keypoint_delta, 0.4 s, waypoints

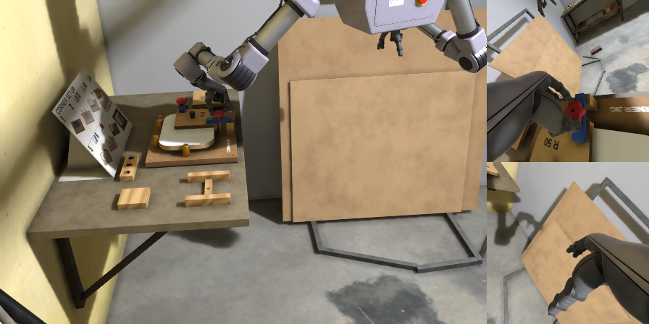R 573 669 2045, 1 100 1, -45 0 89, 96, tips 15 -12 123, 26 105 124, 5 106 126, -11 40 66, -27 38 59. L -132 780 1763, 0 100 1, -83 1 -56, 23, tips 18 -20 125, 23 -71 126, 5 -45 63, -12 -43 56, -28 -40 51. Base. Camera 876, -2 50 87, 100 5 0

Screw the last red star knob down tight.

R500500500t501500500i500500501m500499500r500500500l500500500 L505477503494501491507501509t498507500i501491500m500501506r500501505l501502505 B500500500
